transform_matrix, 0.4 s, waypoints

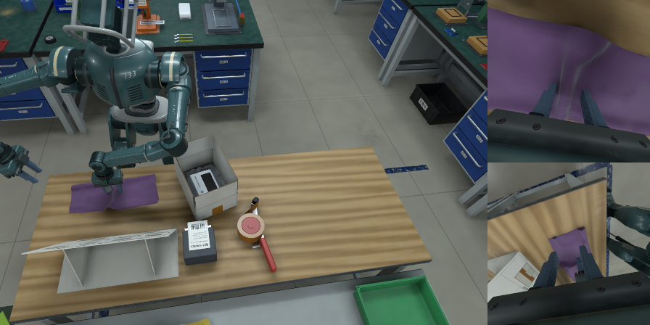R 425 -285 171, -5 32 -94, -99 -10 2, 37. L 385 -44 14, 0 0 -100, 20 -98 0, 42. Base. Camera 1103 461 1167, -61 4 -79, -1 100 5
right matrix: 0.088 -0.995 -0.052 0.425 -0.941 -0.101 0.324 -0.285 -0.328 0.020 -0.945 0.171; gripper: 0.037
left matrix: 0.979 0.204 -0.001 0.385 0.204 -0.979 -0.005 -0.044 -0.002 0.004 -1.000 0.014; gripper: 0.042
base: 0.000 0.000 0.000

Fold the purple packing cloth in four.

right matrix: 0.088 -0.995 -0.052 0.425 -0.941 -0.101 0.324 -0.285 -0.328 0.020 -0.944 0.171
left matrix: 0.979 0.205 0.001 0.384 0.205 -0.979 -0.004 -0.043 0.001 0.004 -1.000 0.012; gripper: 0.039
